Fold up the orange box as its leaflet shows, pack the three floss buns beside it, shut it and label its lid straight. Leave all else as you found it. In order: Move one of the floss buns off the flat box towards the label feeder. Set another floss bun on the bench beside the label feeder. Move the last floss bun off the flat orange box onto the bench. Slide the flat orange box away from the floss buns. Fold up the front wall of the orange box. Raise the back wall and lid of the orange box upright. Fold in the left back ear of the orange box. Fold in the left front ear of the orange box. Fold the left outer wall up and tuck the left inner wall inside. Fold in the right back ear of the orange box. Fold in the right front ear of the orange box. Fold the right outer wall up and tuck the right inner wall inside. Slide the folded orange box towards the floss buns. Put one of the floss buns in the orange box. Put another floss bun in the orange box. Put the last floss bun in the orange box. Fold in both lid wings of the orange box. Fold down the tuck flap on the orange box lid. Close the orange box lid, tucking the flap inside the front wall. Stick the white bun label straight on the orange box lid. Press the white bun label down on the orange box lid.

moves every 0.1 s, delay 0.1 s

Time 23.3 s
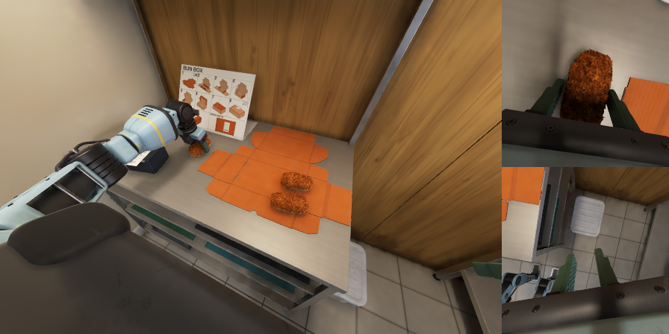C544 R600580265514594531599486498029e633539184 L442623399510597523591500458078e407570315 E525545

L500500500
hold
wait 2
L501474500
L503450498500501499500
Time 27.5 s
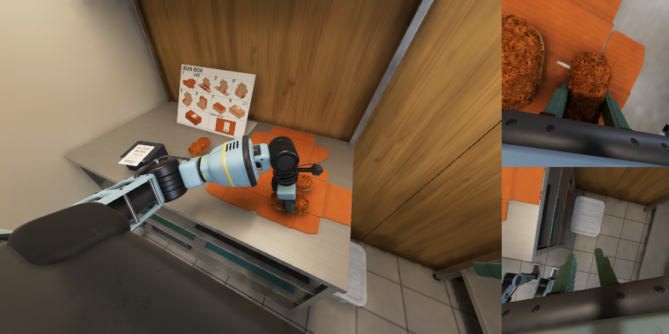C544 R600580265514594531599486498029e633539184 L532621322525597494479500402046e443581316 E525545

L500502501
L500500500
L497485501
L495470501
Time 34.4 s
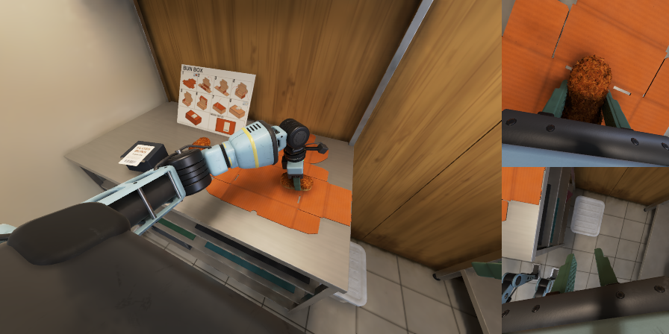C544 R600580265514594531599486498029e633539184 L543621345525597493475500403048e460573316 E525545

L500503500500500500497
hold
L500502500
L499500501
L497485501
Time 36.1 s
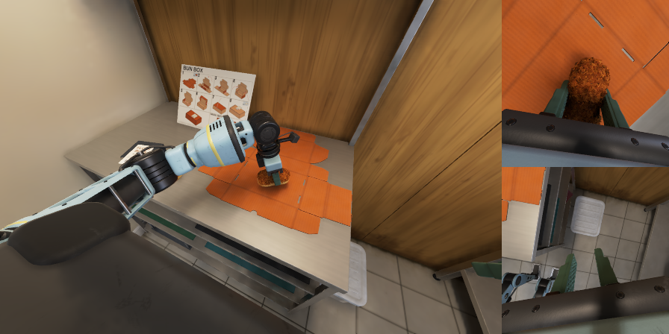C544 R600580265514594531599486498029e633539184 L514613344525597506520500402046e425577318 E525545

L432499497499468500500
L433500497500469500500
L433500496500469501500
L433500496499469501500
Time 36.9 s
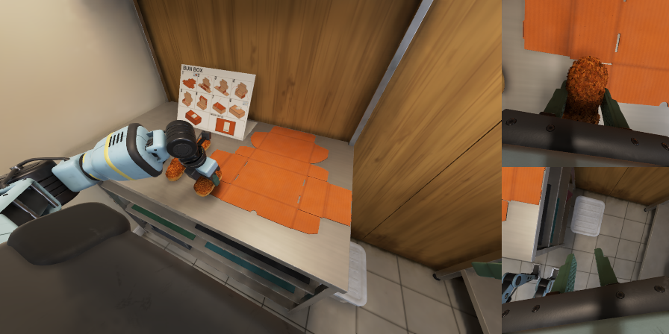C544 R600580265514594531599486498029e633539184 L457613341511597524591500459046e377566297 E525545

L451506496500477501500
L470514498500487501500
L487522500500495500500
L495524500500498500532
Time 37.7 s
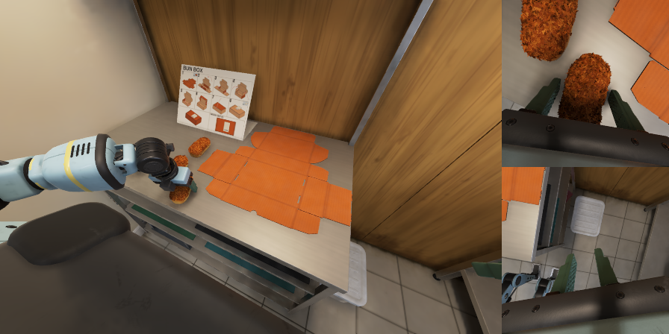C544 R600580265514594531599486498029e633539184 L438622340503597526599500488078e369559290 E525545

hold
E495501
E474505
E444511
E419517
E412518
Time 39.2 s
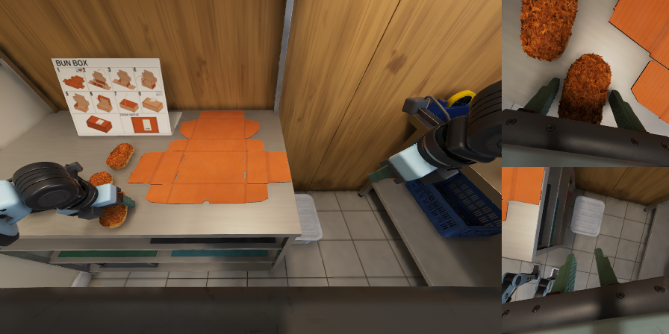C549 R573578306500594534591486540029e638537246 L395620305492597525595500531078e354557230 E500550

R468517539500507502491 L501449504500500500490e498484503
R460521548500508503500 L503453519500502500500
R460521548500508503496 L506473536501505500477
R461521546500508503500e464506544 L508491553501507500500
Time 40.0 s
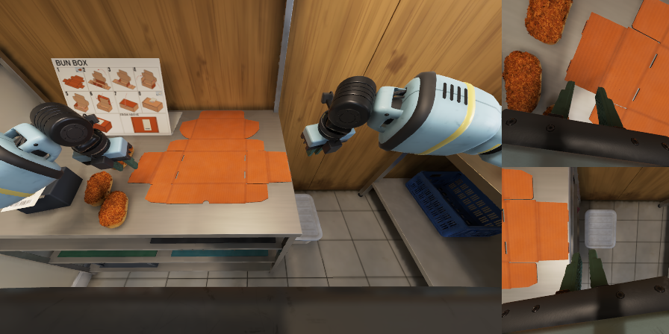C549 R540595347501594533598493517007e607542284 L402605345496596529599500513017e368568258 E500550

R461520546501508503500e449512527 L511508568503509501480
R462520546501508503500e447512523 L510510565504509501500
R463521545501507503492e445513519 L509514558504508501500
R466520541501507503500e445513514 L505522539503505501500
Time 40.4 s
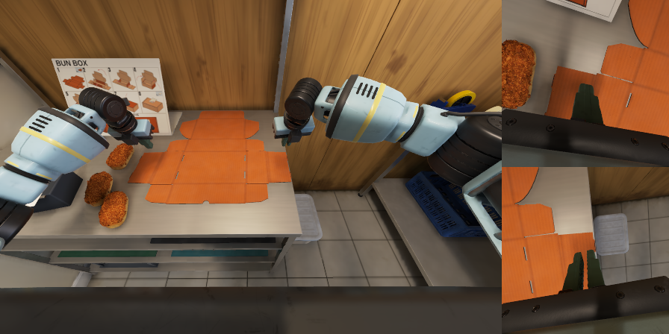C549 R525604366500594533600498506000e584547294 L406609371500594533600500501000e386568277 E500550

R469521537501507503500e444513510 L502531520
R478527526501505502500 L499527507501501500500
R489534513 L499513502
R497527505
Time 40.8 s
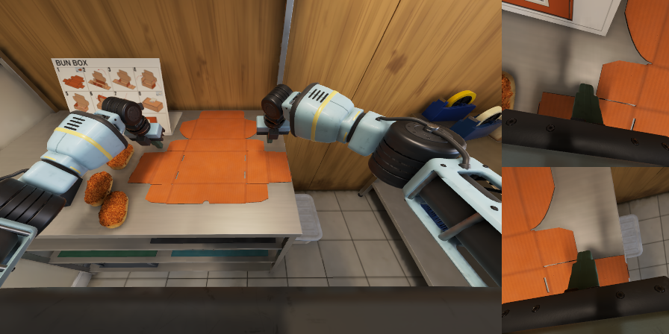C549 R517614375500594534600500500000e566554297 L407618374500594534600500500000e391571280 E500550

R500513502
hold
hold
R500508499 L501507500
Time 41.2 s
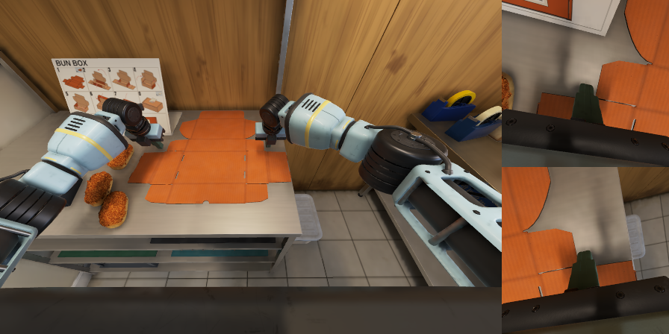C549 R517618375500594534600500500000e564556297 L406618374500594534600500500000e391571280 E500550

R502515497 L504512499
R505512490 L510509492
R510503482 L516502485
R519502475e538497496 L523501479
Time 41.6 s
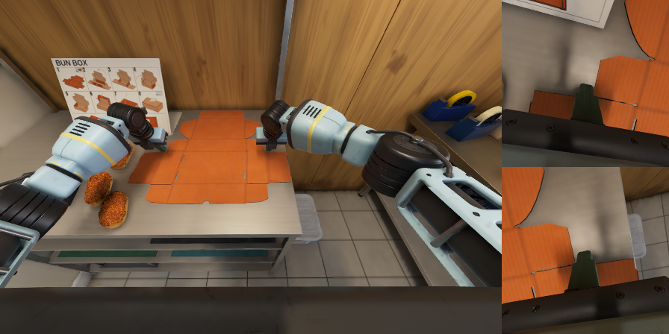C549 R519621371500594535600500500000e570558296 L410621371500594534600500500000e390574278 E500550

R528502474 L530501476
R534502474499500500500 L534500475
R535502474 L534500475
R534502474 L533500475
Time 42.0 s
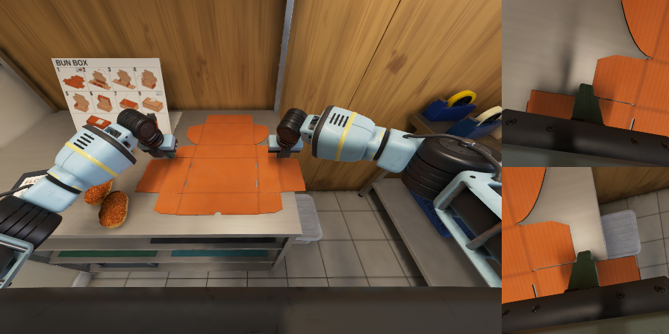C549 R532621359499593536600501500000e589557291 L425621359500594534600500500000e387578274 E500550

R534502474 L533500475e500505496
R533502474 L533500476e502504498
R533501475 L532500476e504506499
R532500476 L533501476e506508500
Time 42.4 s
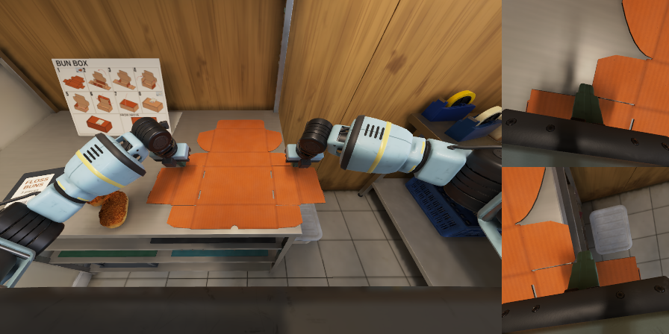C549 R547622348500594535600500500000e605556284 L439621348500594534600500500000e388580272 E500550

R532500475 L533501475
R531500475 L533500475
R531500475e530493475 L533500475
R532499476 L533500475
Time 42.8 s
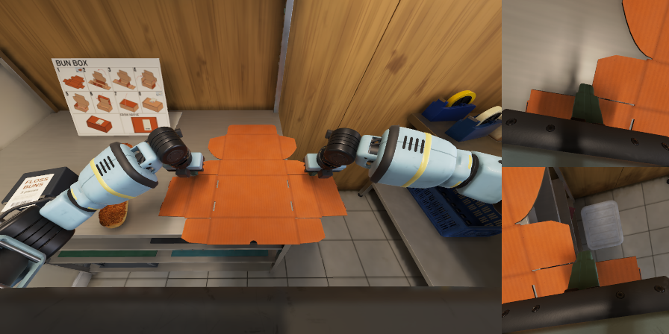C549 R559622339500594534600500500000e618554274 L451621338500594534600500500000e392584273 E500550

R529499477 L531500477
R518500486 L519500486
R506500495 L508500495
hold
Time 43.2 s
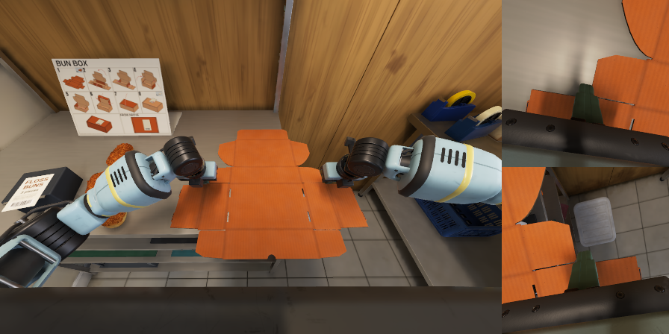C549 R567622332500594534600500500000e625553266 L459621332500594534600500500000e395587274 E500550

hold
L500500500500500500500
R500498501 L500498501
R503489506 L499488504500501500500
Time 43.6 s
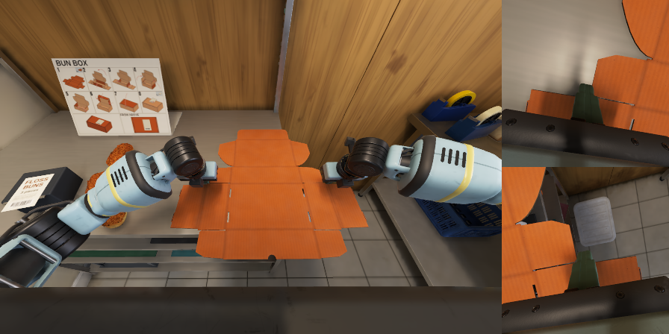C549 R567621332500594534600500500000e625553266 L459621332500594534600500500000e396587274 E500550

R508479512 L501479505501504501512
R512477522 L521481495504515504500
R512481527 L545488482508526507520e516496513
R508489519 L558492475510531509500e523497515
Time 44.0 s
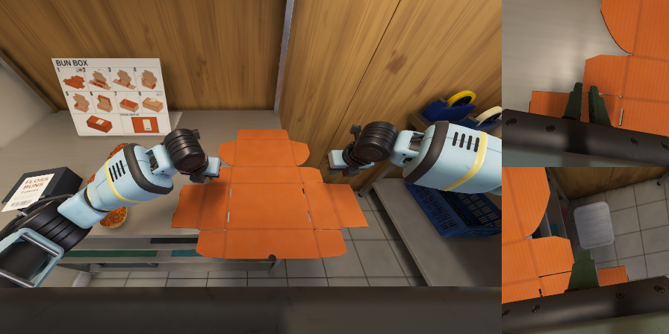C549 R571613340500594534600500500000e625550267 L469614329503592540598506479023e399584278 E500550

R503496507 L559492474510532509511
L559492474510533509500
L559492472510532508510
L555493468510531507500
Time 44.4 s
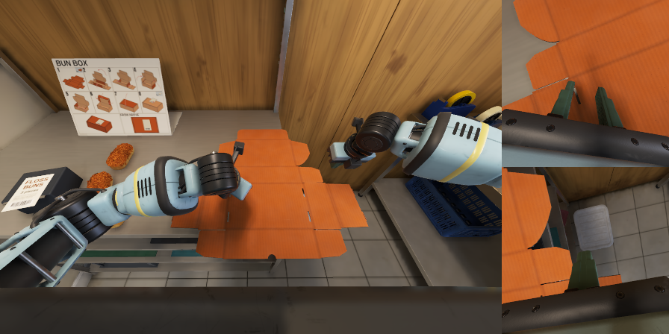C549 R572612342500594534600500500000e624549268 L494610318513586550575525439044e413583284 E500550

L547496463511530507509e525495510
R500500500 L538498456513529506500e519496507
L533499451514528505508e517499504
L530499449514527504500e520500503
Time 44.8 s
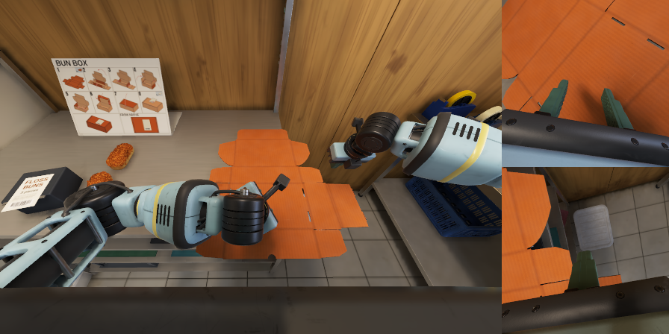C549 R572612342500594534600500500000e624549268 L511609299529577557540544420061e422582287 E500550

L531500448514527504509e524500504
L530501448513528504500e528499503
L528504450513526504500e528499502
L518518462508516503500
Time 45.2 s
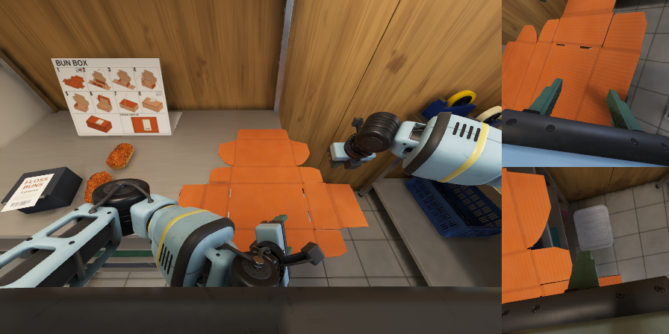C549 R572612342500594534600500500000e624549268 L523610277548567557505562422070e434581288 E500550

L507530475
L501523488500501500500
L500508496
hold
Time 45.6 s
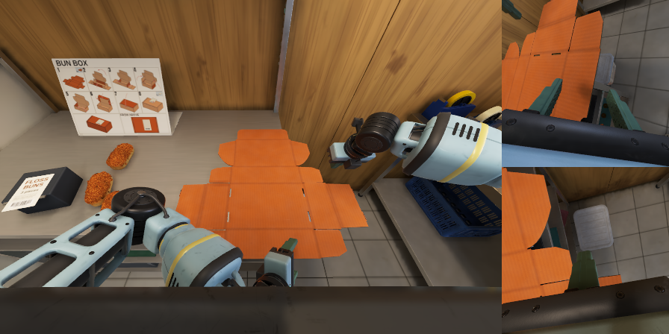C549 R572612342500594534600500500000e624550268 L525618270550566556500564424070e436586286 E500550

hold
L498514507506500500476
L496525515512500500481
L496518521511500500500e493497502
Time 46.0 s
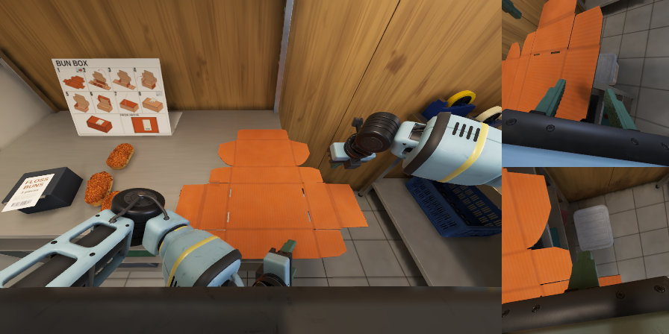C549 R572612342500594534600500500000e624550268 L525624273550561561500571429048e435588285 E500550

L498503522505500500487
L500496515
L500494505497500500480
L500493501491500500500
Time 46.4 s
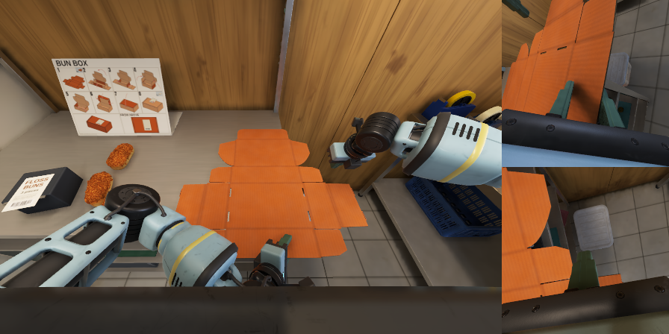C549 R572612342500594534600500500000e624550268 L524623279550560563500572431030e433584287 E500550

L499493502483500501490
L500490504478500500500
L499491505474500500490e483484508
L499490508471500500490e482481508
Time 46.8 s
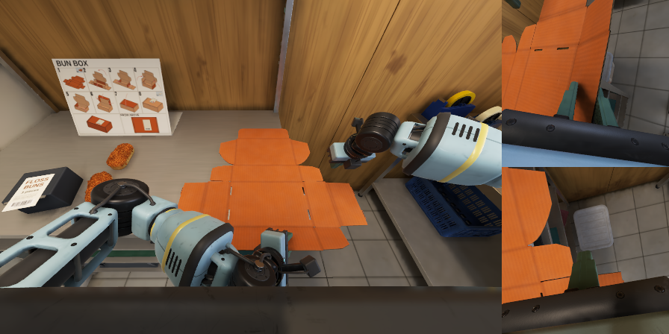C549 R572612342500594534600500500000e624550268 L524618281550574545500552415021e427579289 E500550

L499493510469500500490
L499495514467500500490
L499498516464500501491
L499503517461499501492e494509495
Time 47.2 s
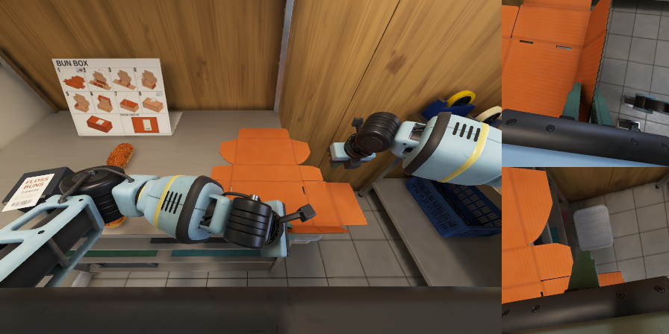C549 R572612342500594534600500500000e624550268 L524613286550586510500512401012e421572292 E500550

L499508514457499500494e502521491
L498512511455500500495e511521492
L500512510455500500500
L499513508458500500500
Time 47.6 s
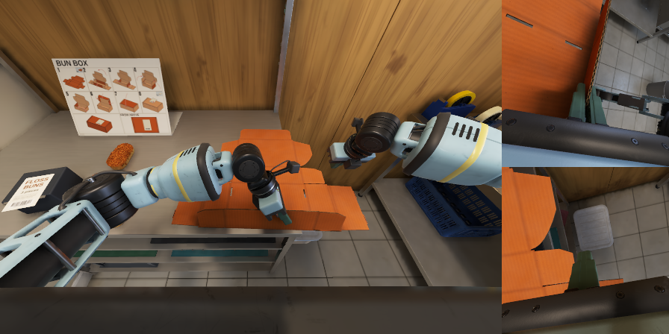C549 R572612342500594534600500500000e624550268 L524614292550576458500452412003e425579289 E500550

L500514507461499500500
L500512504473499500500
hold
L501505497509499501500
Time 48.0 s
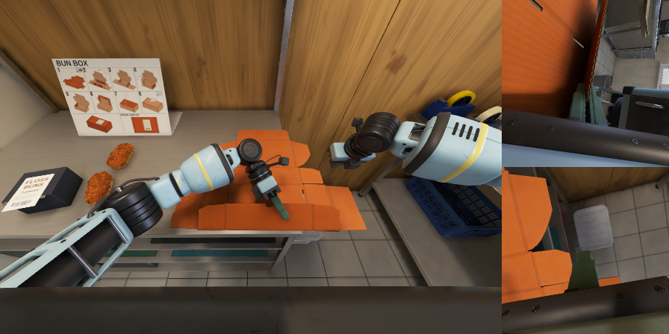C549 R572612342500594534600500500000e624550268 L524616295550555433499423436003e434584288 E500550

L501502494525499501500
L501499492535499502500e471486505
L501499491539500502500e474482507
L500500490540500502500
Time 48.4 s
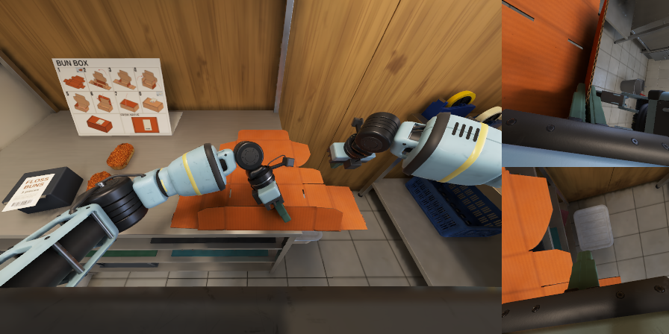C549 R572612342500594534600500500000e624550268 L524614292551578464499458409003e423578290 E500550

L500502490540500502500
L500503492534499502500
L500504496519499501500
hold
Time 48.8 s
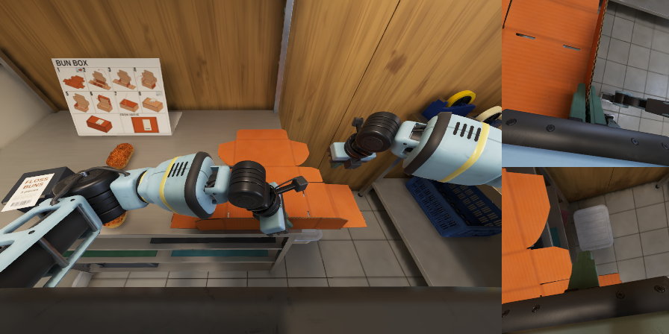C549 R572611342500594534600500500000e624549268 L524613288551586503500503400003e420574291 E500550

hold
L501504484507500501500
L502503468513500501500
L503502458515500501500
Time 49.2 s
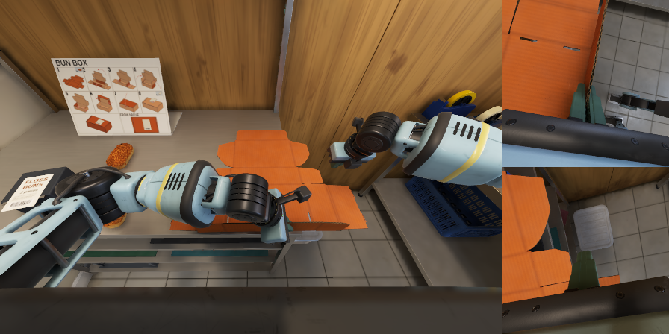C549 R572612342500594534600500500000e624549268 L524613282551585512501513401003e422575290 E500550

R500500500499501503512 L503500461515500501519
R498504500496505516500 L502499474509501500500
R497507501492509531524e512508483 L501499489503501500537
R496507502490511538500e512510482 L500499497
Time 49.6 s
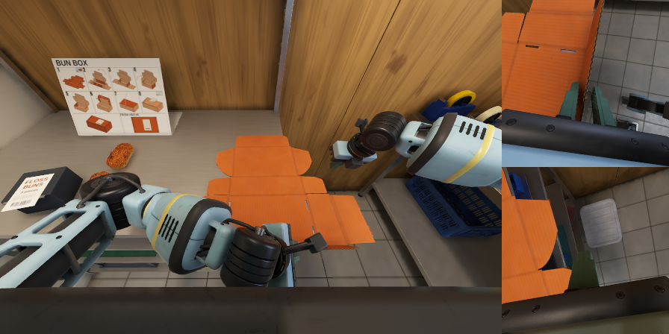C549 R571613342480594529597523493000e627551265 L525612272551583524501527404035e428578290 E500550

R496504503491512539535 L499496497499499500512
R495503502491512539500 L493478494498492500500
R496502503491512539536 L486460493496484499509e512488506
R496503506491512540500 L483459497494477499500e514488506
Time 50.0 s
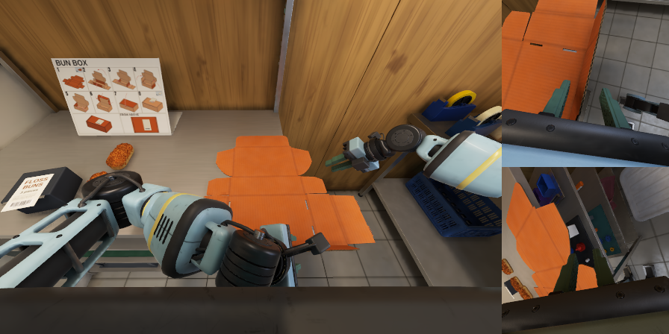C549 R569614344436572526566569471039e630559258 L522603269548583527512524404056e430576291 E500550

R494505509491511540500 L484469505493472499515e514491504
R490507513491511539500e481545499 L484485515492466499500e509482507
R487510515491512539500e470558500 L484498524491461499516e502469511
R486513517491512539500e458563502 L485503528490459499500e499461512
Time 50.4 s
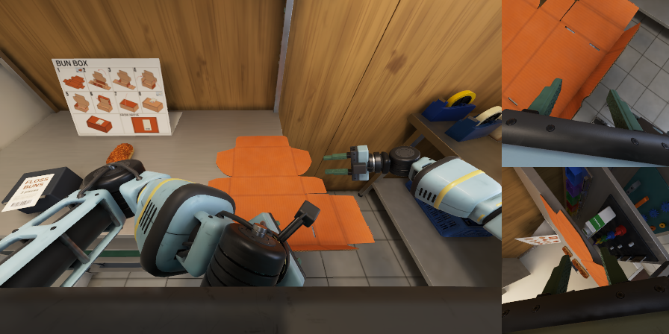C549 R565618350409523534505588452046e622579258 L514596277530587538563512423086e434568294 E500550

R487515518491511537500e449557505 L485504529490458498515e498459511
R492510511494507523500e465534505 L485508527490459498500e497467507
R496504503 L485514525491460498503e497483503
R499498500500500501500 L486527522492465499500e495505499
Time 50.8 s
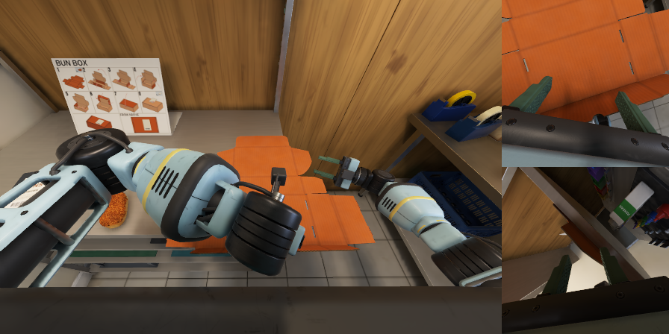C549 R563622354409500541476582448046e608594259 L509600287511592538594503465103e432555297 E500550

L488540518493472499500e494522496
L490544514495479499500e494527494
R499500501500500500500 L493539510497485499500e495524494
L497531505
